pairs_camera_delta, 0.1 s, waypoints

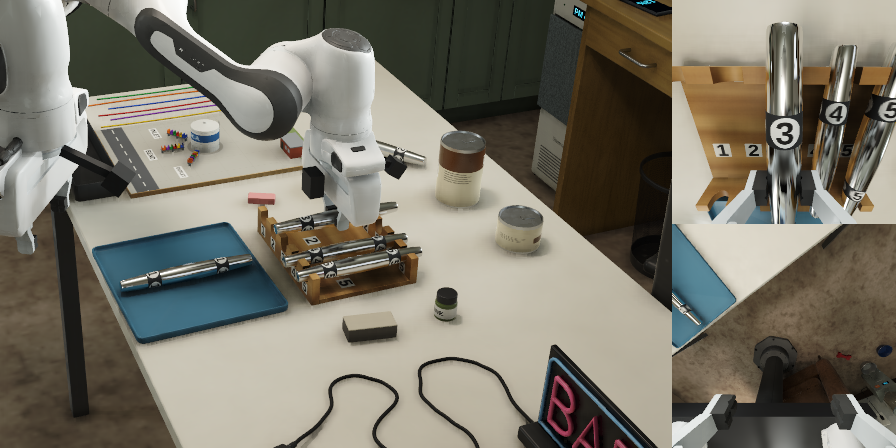R -334 -4 1280, -4 86 51, -17 50 -85, 80. L 1 -14 1689, -5 86 51, 41 48 -77, 24. Camera 924, 5 -86 -51

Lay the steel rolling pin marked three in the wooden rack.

R: position x=+0 y=+0 z=+0 | L: position x=-1 y=+23 z=+11 rotation rx=+0.1 ry=+0.0 rz=+0.0 grip=-24
